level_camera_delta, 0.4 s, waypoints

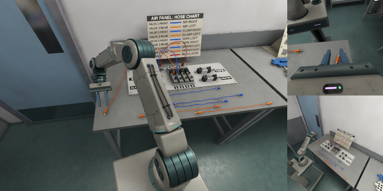R -224 573 415, 13 64 -76, -99 2 -16, 29. Base. Camera 657, 0 77 64, 100 0 0

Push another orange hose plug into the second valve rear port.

R501526510502542501500 B500500500
